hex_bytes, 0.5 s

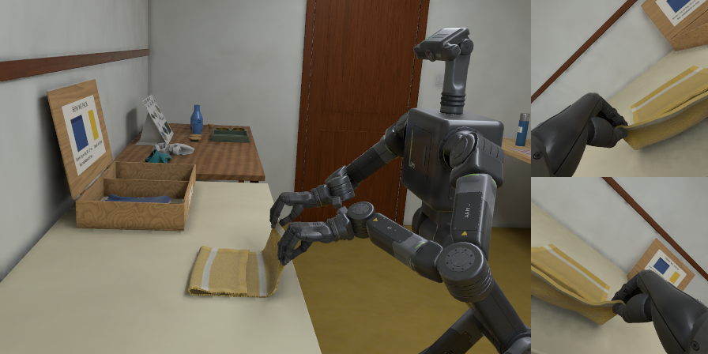R 59 523 1531, -52 85 -3, -85 -52 -5, 0, tips 13 42 125, 22 53 126, 3 49 126, -13 47 122, -28 49 109. L 74 524 1276, -52 85 -4, 85 52 5, 0, tips 15 -39 125, 22 -51 126, 3 -47 126, -13 -47 122, -27 -49 109. Base. Camera 1447, 1 24 97, 100 -5 0

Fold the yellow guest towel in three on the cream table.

7FF9208439917FC7FDFFF8008008008008008008008008008008008008008008008036D084C65F7F8805FFF800800800800800800800800800800800800800800800800800800
